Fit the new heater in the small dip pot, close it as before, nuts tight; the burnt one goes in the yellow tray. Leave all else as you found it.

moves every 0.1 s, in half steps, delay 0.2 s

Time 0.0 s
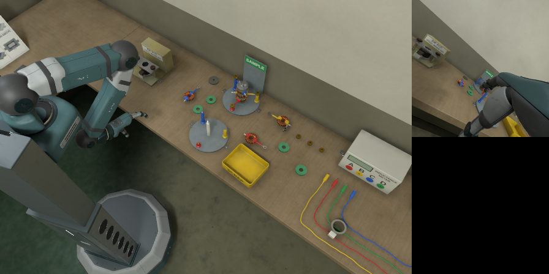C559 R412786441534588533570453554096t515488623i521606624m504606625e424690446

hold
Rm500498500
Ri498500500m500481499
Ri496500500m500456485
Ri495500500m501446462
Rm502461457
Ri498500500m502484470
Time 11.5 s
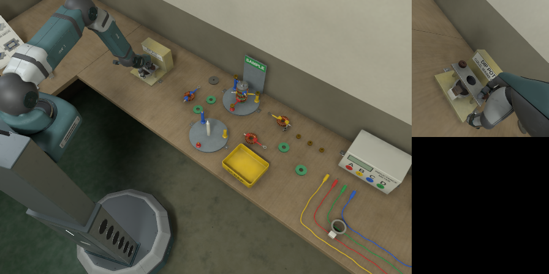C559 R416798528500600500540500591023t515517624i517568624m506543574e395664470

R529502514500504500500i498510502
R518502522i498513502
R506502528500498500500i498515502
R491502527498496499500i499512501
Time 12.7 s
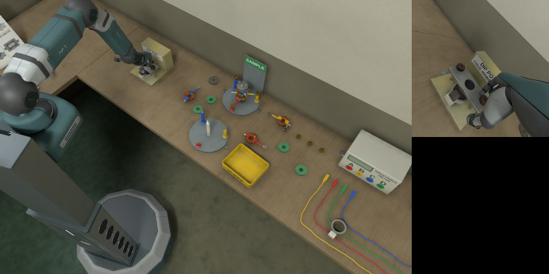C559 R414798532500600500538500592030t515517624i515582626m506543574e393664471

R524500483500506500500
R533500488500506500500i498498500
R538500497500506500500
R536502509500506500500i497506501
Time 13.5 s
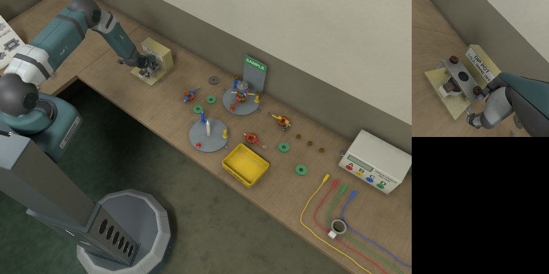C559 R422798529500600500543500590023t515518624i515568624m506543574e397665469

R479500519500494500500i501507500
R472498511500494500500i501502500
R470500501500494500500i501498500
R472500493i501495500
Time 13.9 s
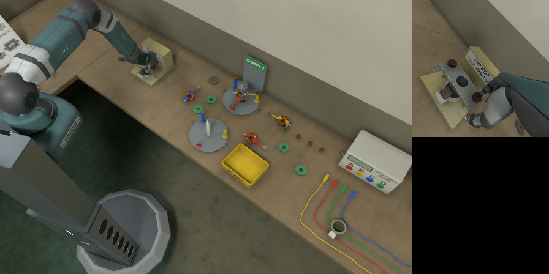C559 R419798534500600500540500591031t515518624i514583626m506543574e395666470

R478500487i501493500
R488500480i501492499
R498500477i500492499
R512500477500504500500i500492499
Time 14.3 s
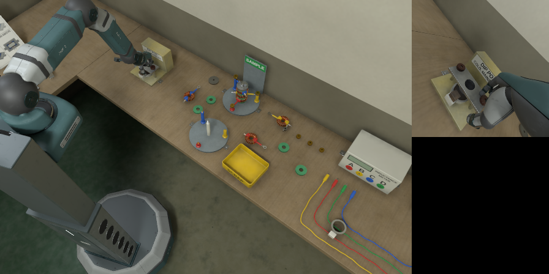C559 R414798532500600500538500592030t515517624i515581626m506543574e393665471

R524498483500506500500
R535500489500506500500i498497500
R538500497500506500500
R537502507500506500500i497507501
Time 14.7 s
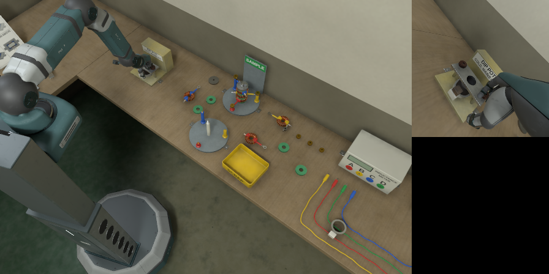C559 R416798528500600500540500592024t515517624i517569624m506543574e395664470

R530502515i498510502
R520500514i498513502
R509500509500502500500i499514501
Ri499511500
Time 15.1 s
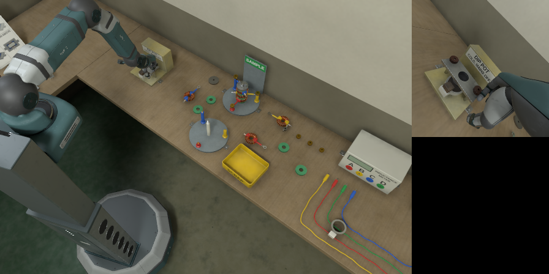C559 R422798529500600500543500591023t515518624i515568625m506543574e398665469

Ri500507500
R501500503i500503500
R500500509500498500500i501496500
R495500518i501494500
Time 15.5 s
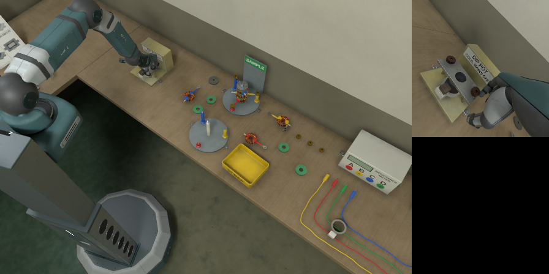C559 R422798530500600500543500590030t515518624i514582625m506543574e398665469

R488500519500496500500
R478500516500496500500i501497500
R470500510500494500500
R465502503500494500500i502495500
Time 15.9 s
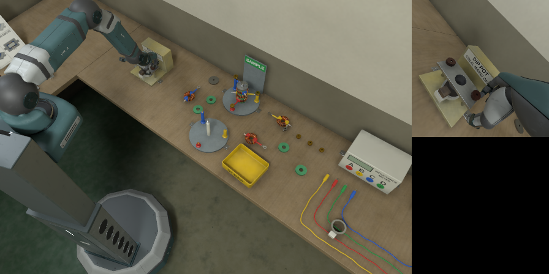C559 R421798533500600500541500591029t515517624i514579625m506543574e396666470

R468502493i502492500
R473500482500496500500i502491499
R485500477i501490499
R497500474500502500500i500491499
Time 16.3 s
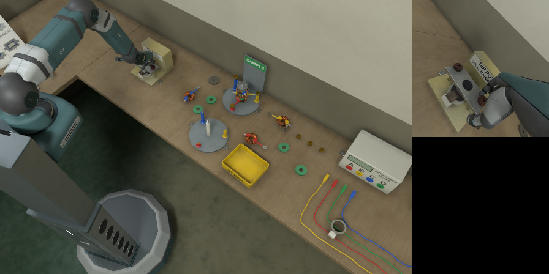C559 R415798533500600501539499592030t515517624i515580626m506543574e393665471

R511500479499504502500
R522500484500506500500
R530500490500506500500i499502500
R534500499500506500500i498505501
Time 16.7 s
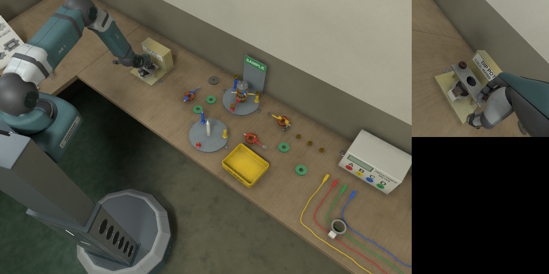C559 R415798529500600500539500592024t515517624i517569624m506543574e395664470

R532500507i498509501
R528502516500504500500i498512502
R515502523i498514502
R504502527500498500500i499515502
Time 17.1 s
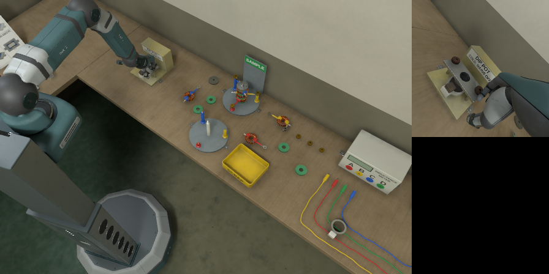C559 R421798528500600500542500591022t515518624i516565624m506543574e397665469

R490502524498496499500i499511500
R478500518498494499500i500505500
R470498510500494500500i501499500
R470498503500496500500i501496500
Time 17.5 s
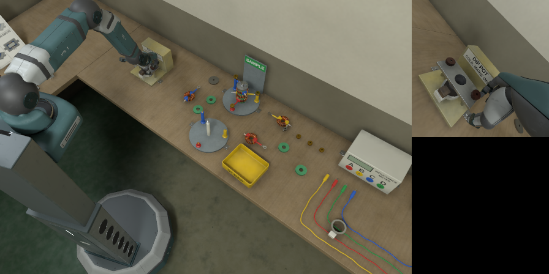C559 R421798533500600500541500591030t515518624i514582626m506543574e396666470

R472500493500496500500i501493500
R476500486i501492500
R487500478i501491499
R499500475500502500500i501491499
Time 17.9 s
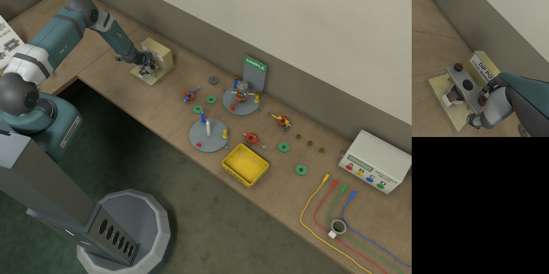C559 R415798533500600500538500592031t515517624i515582626m506543574e393665471

R513500478500504500500i500494499
R522500482500506500500
R532500489500506500500
R537502498500506500500i498503501
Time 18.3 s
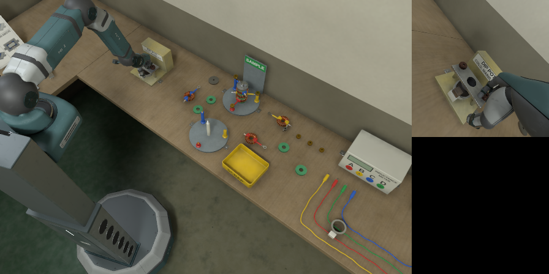C559 R415798529500600500539500592025t515517624i517571625m506543574e395663470

R534502508500506500500i498507501
R528502516i497511502
R517502524i498514502
R506502528i498516502
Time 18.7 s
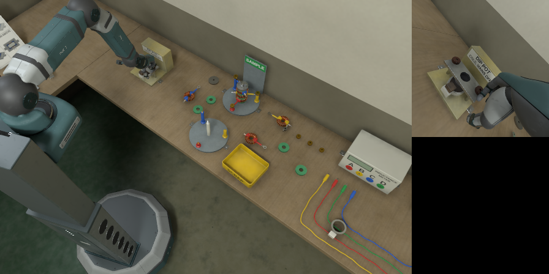C559 R420798528500600500542500591021t515518624i516564624m506543574e397665469

R490502524500496500500i499513501
R478500518500494500500i500507500
R472498511500494500500i501501500
R472500502500496500500i502497500
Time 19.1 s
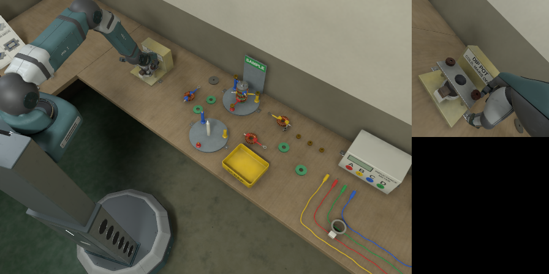C559 R421798533500600500541500591030t515518624i513582626m506543574e396666470

R474500494500496500500i502495500
R476500486i501493500
R486500479i501492500
R498500477i500492499
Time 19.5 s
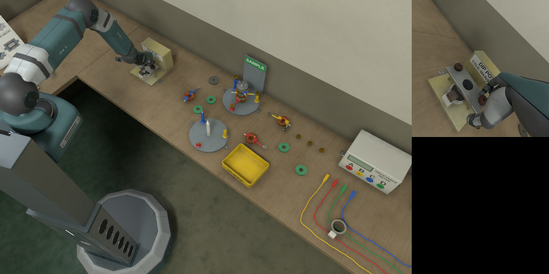C559 R415798533500600500538499592031t515517624i515583626m506543574e393665471

R513500478500504500500i500494499
R524498483500506500500i499496499
R532498489500506500500i498499500
R537500498500506500500
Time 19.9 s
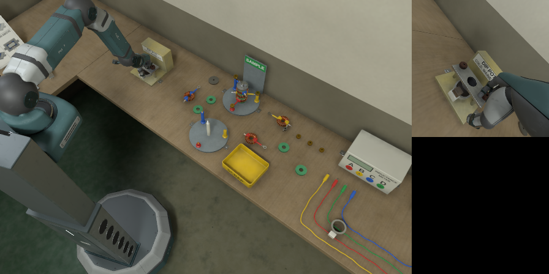C559 R415798529500600500539499592025t515517624i517572625m506543574e395664470

R536502509499506502500i497507501
R530502515i497511502
R520502514500502500500i498514502
Ri499514501
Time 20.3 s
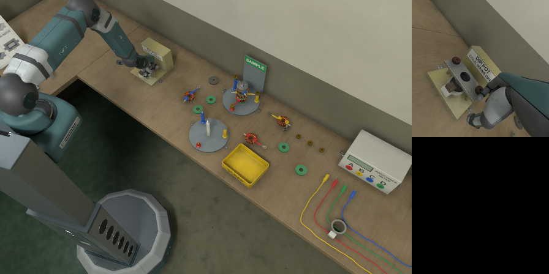C559 R421798528500600500542500591022t515518624i515565624m506543574e397664469

Ri500509500
Ri501502500
R499500502i501497500
R499500511i501495500
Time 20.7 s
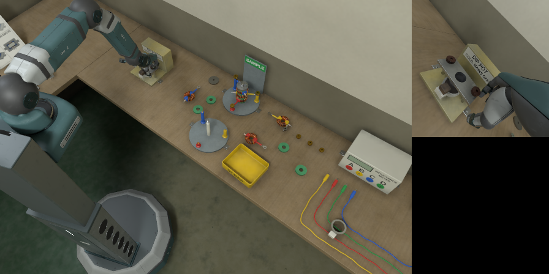C559 R422798530500600500543500590030t515518624i514581625m506543574e398665469

R495500518500498500500
R488500519500496500500
R478500516500494500500i501498500
R468500511500494500500
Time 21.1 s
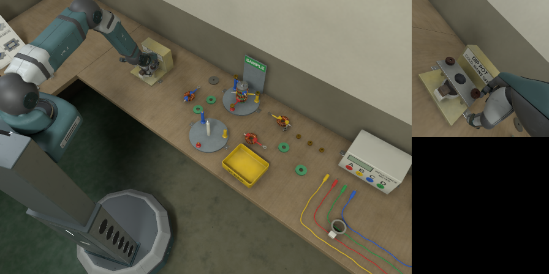C559 R422798532500600500542500591028t515517624i514577625m506543574e397666470

R463500502500494500500i502495500
R466500492
R473500482500496500500i501491499
R485500477i500490499
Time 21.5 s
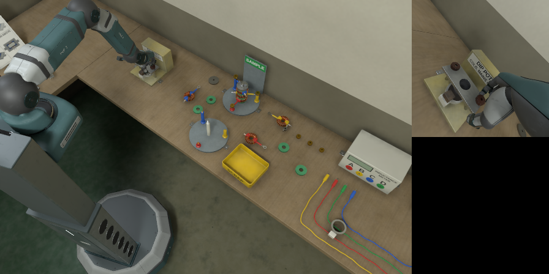C559 R417798534500600501539499592030t515517624i515581626m506543574e394665471

R498500477500502500500i500492499
R513500479499504502500
R522500484499506502500i499502500
R527500491500506500500i499505501
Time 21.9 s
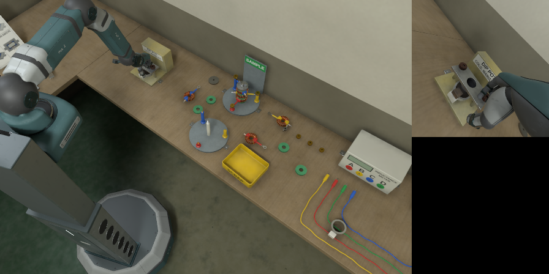C559 R414798530500600501539499592024t515517624i516570625m506543574e394664471

R531502500500506500500i498508501
R531502509i498510501
R527502518i498513501
R514502525i499514501
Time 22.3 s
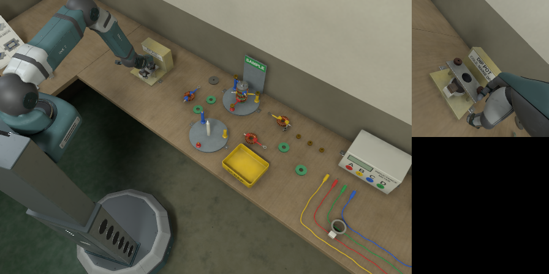C559 R419798527500600501542500591022t515518624i516567624m506543574e397664469

R501502525i500509501
R488500519500496500500
R479500514500494500500i501497500
R475500510500494500500i501494500
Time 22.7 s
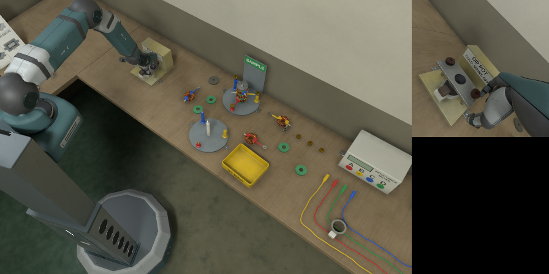C559 R421798532500600500542500591030t515518624i514582626m506543574e397666470

R472500502500496500500i501493499
R471500490500496500500i501492499
R475500483i500492499
R488500478i500493500
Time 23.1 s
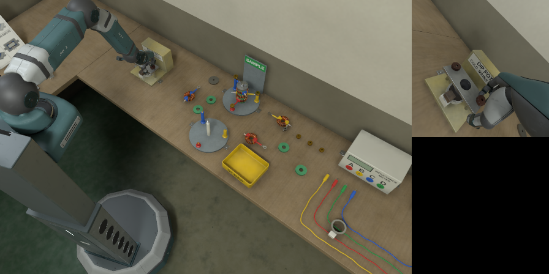C559 R416798534500600500538500592029t515518624i516579625m506543574e394665471

R502500479500502500500
R513500479500504500500i499500500
R522500482500506500500i499502500
R530500490500506500500i499505500
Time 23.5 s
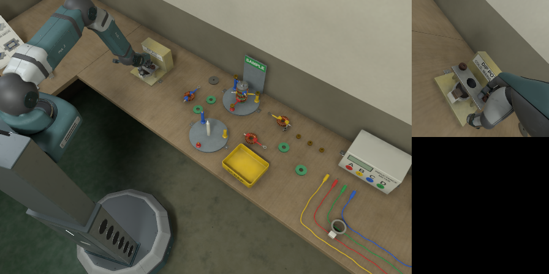C559 R414798530500600500538500592025t515517624i516571625m506543574e394664471

R534500499500506500500i498508501
R533502510i498510501
R527502518500504500500i498513501
R512502524i499513501
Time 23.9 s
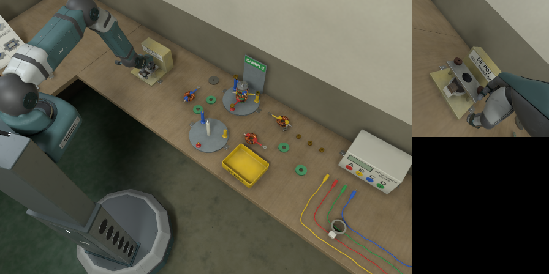C559 R419797527500600501542499591023t515518624i515568624m506543574e397664469

R503502526499498502500i500508501
R499498524i501500500
R499498524500498500500i501496500
R498498526500496500500i501495500
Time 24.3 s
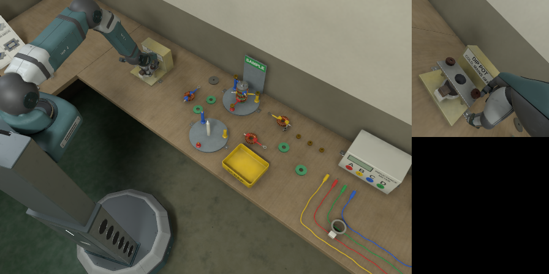C559 R422798532500600500542500591030t515518624i514581626m506543574e397666470

R496500525
R496500516
hold
hold
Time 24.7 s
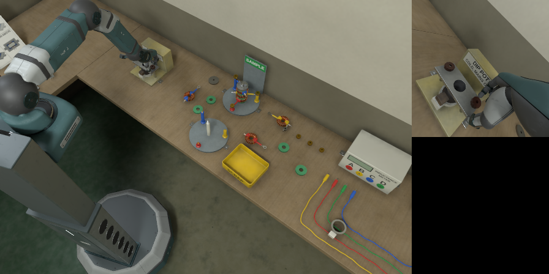C559 R421798537500600500541500591028t515518624i515576626m506543574e396668470

Rt500504500i500494500
hold
Rt500504500i500494500
Rt500504500i500494500
